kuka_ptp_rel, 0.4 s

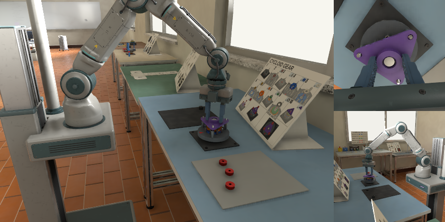R joints 9 33 -18 100 13 49 -78, 541 -197 90, 0 0 -100, 70 -71 0, 41. Torso joints 487. Base. Camera 150 -956 441, 24 90 -36, 96 -26 -1

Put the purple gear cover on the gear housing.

PTP_REL {A1 0.27, A2 0.65, A3 0.25, A4 0.22, A5 0.22, A6 -0.86, A7 -0.26}
GRIP(31.2)
